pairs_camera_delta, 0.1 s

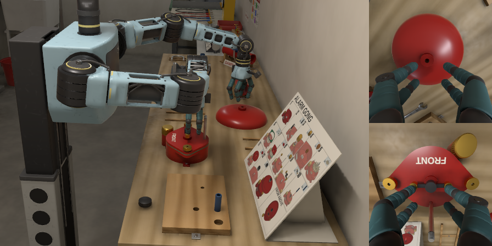R 31 12 1485, -5 91 41, 1 -41 91, 51, tips 19 -34 131, 19 33 131, -19 34 131, -19 -34 131. L 232 -114 1792, -4 91 41, -72 27 -64, 45, tips 19 30 131, 19 -30 131, -19 -30 131, -19 30 131. Base. Camera 733, 4 -91 -41

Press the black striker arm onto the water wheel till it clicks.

R: position x=+0 y=+10 z=+4 rotation rx=-0.3 ry=+0.0 rz=-0.1 grip=+3 thumb thumb_x=+0 thumb_y=+0 thumb_z=+0 index index_x=+0 index_y=+3 index_z=+0 middle middle_x=+0 middle_y=+0 middle_z=+0 ring ring_x=+0 ring_y=+0 ring_z=+0 | L: position x=+1 y=+0 z=+0 thumb thumb_x=+0 thumb_y=+0 thumb_z=+0 index index_x=+0 index_y=+0 index_z=+0 middle middle_x=+0 middle_y=+0 middle_z=+0 ring ring_x=+0 ring_y=+0 ring_z=+0 | base forward=+0 left=+0 turn_left=+0.0
